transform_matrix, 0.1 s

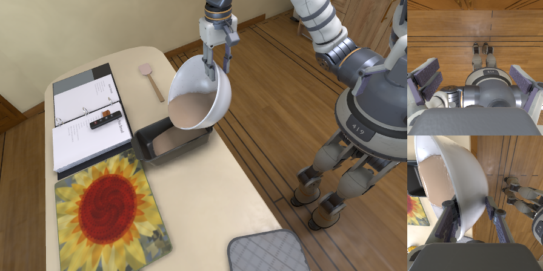R 436 -271 239, 9 -1 -100, -100 0 -9, 39. L 265 96 291, 0 0 -100, 0 -100 0, 120. Camera 660 226 656, -16 -58 -80, -89 43 -13
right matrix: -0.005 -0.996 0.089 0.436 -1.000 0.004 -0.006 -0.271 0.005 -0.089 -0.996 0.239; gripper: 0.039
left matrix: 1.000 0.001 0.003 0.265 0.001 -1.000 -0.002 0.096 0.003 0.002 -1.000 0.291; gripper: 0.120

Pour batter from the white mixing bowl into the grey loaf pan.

right matrix: -0.005 -0.987 0.161 0.436 -1.000 0.005 -0.002 -0.271 0.001 -0.161 -0.987 0.241; gripper: 0.030
left matrix: 1.000 0.001 0.005 0.264 0.001 -1.000 -0.002 0.096 0.005 0.002 -1.000 0.291
